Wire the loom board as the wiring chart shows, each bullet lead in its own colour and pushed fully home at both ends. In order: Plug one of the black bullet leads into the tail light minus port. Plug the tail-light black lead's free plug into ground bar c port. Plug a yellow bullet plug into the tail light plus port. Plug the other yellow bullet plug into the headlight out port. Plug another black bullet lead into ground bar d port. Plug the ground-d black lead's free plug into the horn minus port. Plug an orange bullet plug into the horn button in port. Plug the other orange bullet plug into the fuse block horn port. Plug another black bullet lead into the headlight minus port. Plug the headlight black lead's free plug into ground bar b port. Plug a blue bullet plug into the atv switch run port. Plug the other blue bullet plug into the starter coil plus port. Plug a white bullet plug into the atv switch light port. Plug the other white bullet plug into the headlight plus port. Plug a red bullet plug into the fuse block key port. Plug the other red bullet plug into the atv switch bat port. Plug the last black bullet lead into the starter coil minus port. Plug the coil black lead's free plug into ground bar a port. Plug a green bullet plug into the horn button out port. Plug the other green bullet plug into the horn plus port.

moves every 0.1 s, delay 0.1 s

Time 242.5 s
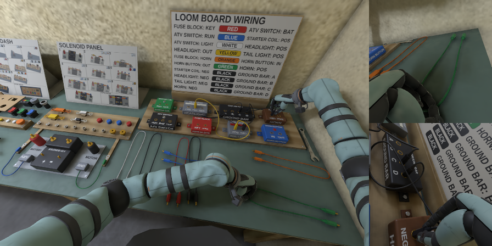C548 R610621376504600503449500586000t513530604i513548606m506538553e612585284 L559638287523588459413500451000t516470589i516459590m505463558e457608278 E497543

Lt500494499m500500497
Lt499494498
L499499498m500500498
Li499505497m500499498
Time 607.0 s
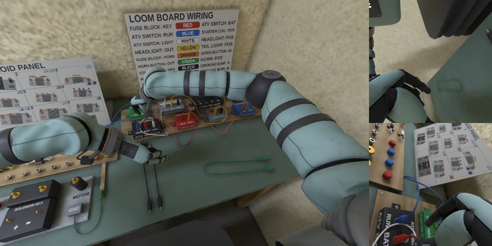C548 R466606356504599509409500542013t513522604i513557605m505537562e557554325 L485596308539571559417500556049t514502605i512417605m506463562e386558262 E484543

hold
hold
Lt500501500
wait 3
Rt500499500i500501500
Rt499493502i499509502
Rt499481502i499521501
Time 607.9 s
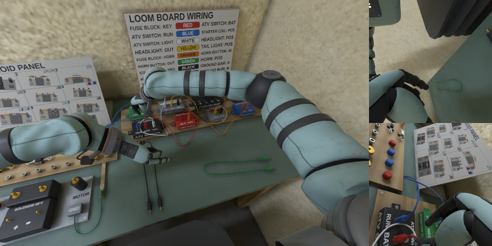C548 R465606356504599509409500542013t513521604i513557605m505537562e557554325 L485596308539571559417500556061t513511603i513411604m506463562e386558262 E484543

Rt500473500i500528499
Rt501475497i501524497
Rt501483497
hold
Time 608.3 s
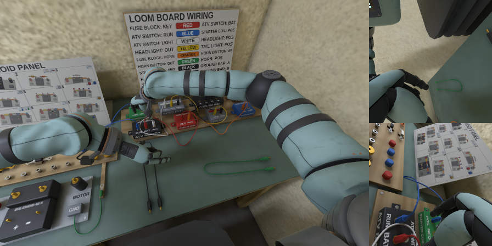C548 R465606356504599509409500542050t513498605i512584605m505537562e557554325 L485596308539571559417500556061t513511603i513411604m506463562e386558262 E484543

hold
hold
hold
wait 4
Rt500507501i500497501 L500496500498494498500t500493502i500508502
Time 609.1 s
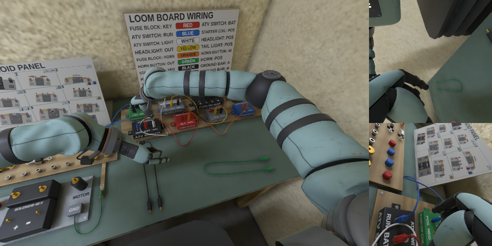C548 R465606356504599509409500542061t513489603i513588604m505537562e557554325 L485596308539571559417500556061t513511603i513411604m506463562e386558262 E484543

Rt500511499i500492500 L499493501496487495500t500487502i500514502
Rt500514493i500488494 L497492501496484493500t500484501i500517501
Rt500513488i500488490 L495492502496484493500i500513500
Rt500511488i500489487 L493492503496485493500t500492499i500511500
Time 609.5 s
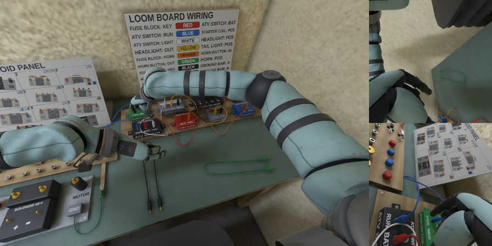C548 R465606356504599509409500542042t513502601i513577603m505537562e557554325 L484594309533571562408510539040t513497605i513426605m506463562e385556260 E484543

R501497498500499500500t500511492i500490491 L491492505496485493500t500491499i500512500
R502492494500495500500t501511496i501490495 L490493507496484493500t500487500i500512500
R504487488499490500500t501509499i501490499 L488494508496484494500t500488500i500505500
R507489479498489500500t501509500i501494500 L486493508496484494500t500490500i500505500
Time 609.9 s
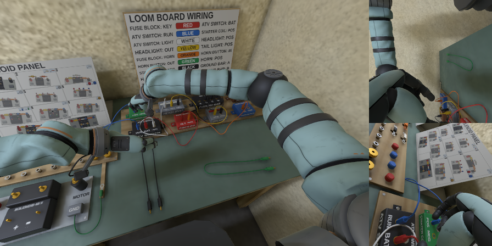C548 R466604354504599509407500537023t514515591i513564591m505537562e557553325 L479591312526572564403521515022t513486604i513440605m506463562e382557255 E484543

R510493472498489500500t500506498i501494498m500500499 L485493509496484493500t500497500i500507499
R511497468498490500500t499496500i500498500m500499500 L484493511496484493500t501482495i503524493m500500498
R511499467499491500500t499498500i500496500 L483494511496484494500t500498500i500501500m499500500
R511501467499492500500t500500501i500498501m500500501 L482494512496484494500t501487497i502510497m500500499
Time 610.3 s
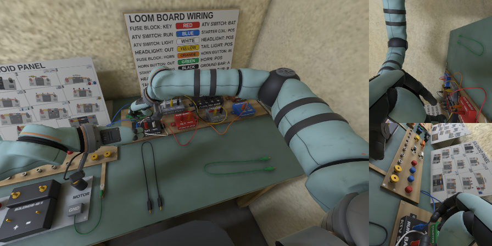C548 R470602342502600508402500521015t514519590i514558591m505537562e563552326 L471588317518574565405531490003t513474603i514453603m506463561e380562250 E484543

R510503466498492500500 L481494513496484493500t499506502i498488503m500500501
R510505466498492500500t501504499 L481494513496484493500
R511506467498493500500t501510496i502489496m500500498 L480494513496484494500
R511506467498494500500t500502500i500499500m500500499 L480494513496484494500t500504501
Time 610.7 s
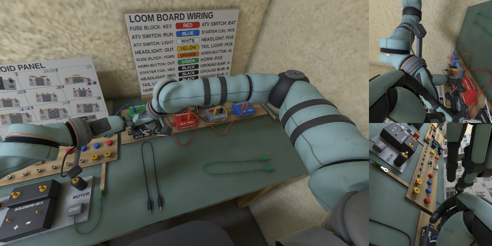C548 R474605328501600506400500510012t514522591i514556591m505537563e569553325 L462586323510577563414539466007t513476604i513448604m505463562e379566246 E484543

R511506467499494499500t501506498i501494498m500500499 L480494513496484494500
R510507468499493499500t500497502i499505502m500500501 L480495513496484494500
R510509468499493500500i499504501 L480495514496484494500
R510510468499493500500 L480495513496484494500
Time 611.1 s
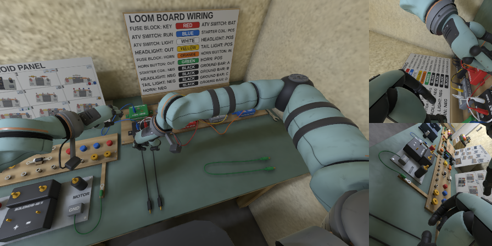C548 R478608314501600505400501500006t515526590i515552591m505537562e573555324 L453585329503581559430544444012t513478605i513444605m505463562e378569245 E484543

R510510469498493500500t500498500 L481495513496484494500
R510511469498493500500 L482495512496484494500
R510511469499493500500 L482495512496484494500
R510513470499492500500 L483496511496485493500
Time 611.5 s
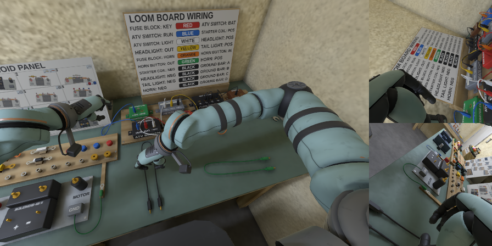C548 R482613300500600503401501489010t514523590i514556591m505537562e575560324 L444583335498585553450545426012t513478605i513444605m505463562e379570245 E484543

R509515470498492500500 L484496511496485493500
R508516472498491500500 L486496510496484494500
R508518476499491500500 L487496509496484494500
R507519482499494500500 L488496508496484494500
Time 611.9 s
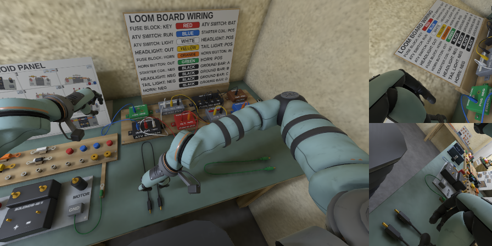C548 R486621288500600502403500476010t514523590i514556591m505537562e575566322 L436582340495588547474544414012t513478605i513444605m505463562e381571248 E484543

R504517488 L490496507496484494500
R502510494 L492497505496484494500
L494497504496484494500
R501499499 L496497503496484494500
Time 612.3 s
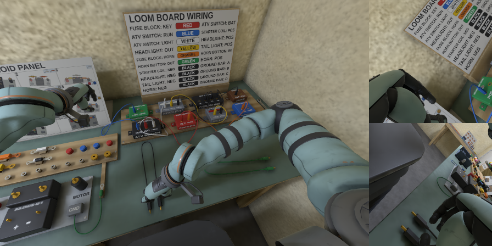C548 R487627284500600501404500473010t514523590i514556591m505537562e575573320 L432582343494592539500539408012t513478605i513444605m505463562e383572253 E484543

L498498502496486495500
L499498500498491497500
hold
L501498499
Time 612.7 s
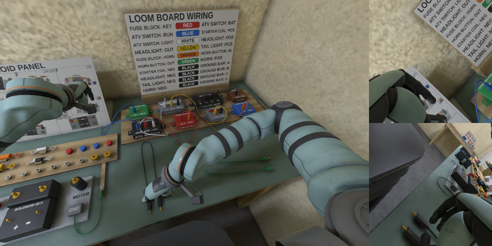C548 R487627283500600501404500473010t514523590i514556591m505537562e575573320 L430582343493594534518534408012t513478605i513444605m505463562e386572257 E484543

hold
R501501499
R502511497
R503520495
R503520495
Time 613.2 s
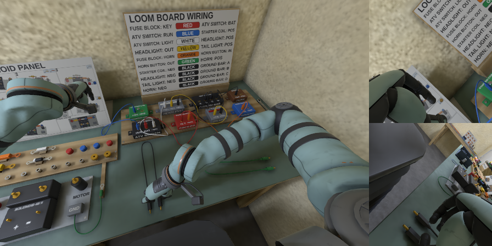C548 R488629283500600501404500473010t514523590i514556591m505537562e576575320 L431582344493594534518535408012t513478605i513444605m505463562e386572258 E484543

R502516496500499500500
R501511498
R501507499
R500503499
